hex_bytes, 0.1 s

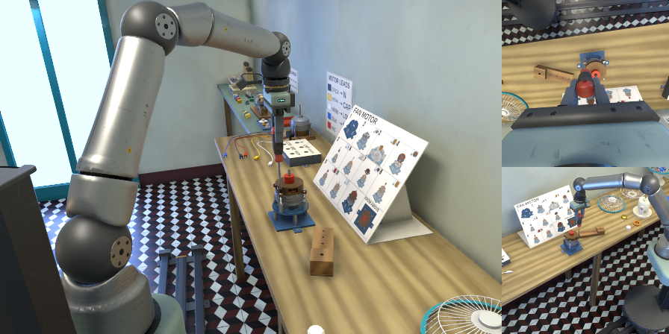R 48 334 1028, -1 100 0, -16 0 99, 29. Base. Camera 610, -2 38 93, 100 7 0

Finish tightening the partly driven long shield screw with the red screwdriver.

7F3803800807815A78CFC800800800
